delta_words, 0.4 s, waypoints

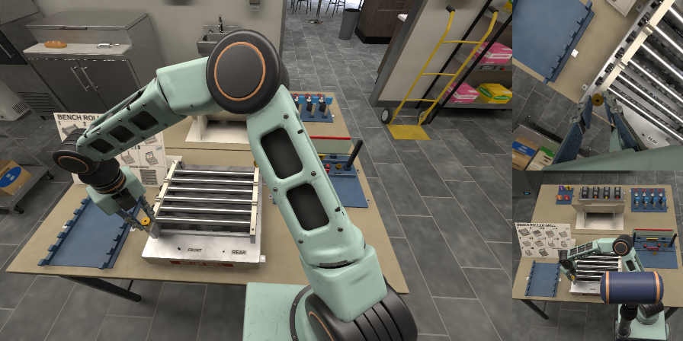R -329 552 277, -1 100 0, 68 0 74, 25. Base. Head 3 50. Camera 715, 0 76 65, 100 0 0

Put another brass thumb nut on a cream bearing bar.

R down 4 near 1 cw 44 close 9 B500500500
